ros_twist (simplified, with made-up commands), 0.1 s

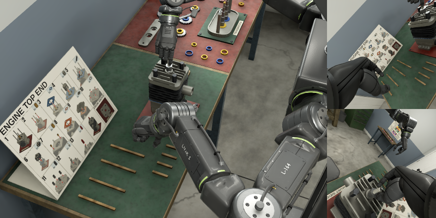R 530 -49 1071, 2 4 -100, -27 96 3, 7, tips 10 24 105, 16 51 106, 6 37 61, -8 35 54, -18 33 49. L 453 288 1071, 0 0 -100, -96 26 0, 14, tips 13 -20 105, 13 -58 106, 5 -36 62, -8 -34 56, -18 -33 50. Base. Camera 150 930 1954, 26 -63 -73, -92 -38 1

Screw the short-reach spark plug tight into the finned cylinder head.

right_twist: {linear: {x: 0.000, y: 0.000, z: 0.000}, angular: {x: 0.00, y: 0.00, z: 0.00}}
right_gripper: {position: 0.001}
right_thumb: {thumb_x: -0.007, thumb_y: 0.017, thumb_z: 0.000}
right_index: {index_x: 0.015, index_y: -0.010, index_z: 0.001}
right_middle: {middle_x: 0.000, middle_y: 0.000, middle_z: 0.000}
right_ring: {ring_x: 0.000, ring_y: 0.000, ring_z: 0.000}
right_little: {little_x: 0.000, little_y: 0.000, little_z: 0.000}
left_twist: {linear: {x: 0.000, y: 0.000, z: 0.000}, angular: {x: 0.00, y: 0.00, z: 0.00}}
left_gripper: {position: 0.014}
left_thumb: {thumb_x: 0.000, thumb_y: 0.000, thumb_z: 0.000}
left_index: {index_x: 0.000, index_y: 0.000, index_z: 0.000}
left_middle: {middle_x: 0.000, middle_y: 0.000, middle_z: 0.000}
left_ring: {ring_x: 0.000, ring_y: 0.000, ring_z: 0.000}
left_little: {little_x: 0.000, little_y: 0.000, little_z: 0.000}
cmd_vel: {linear: {x: 0.000, y: 0.000}, angular: {z: 0.00}}
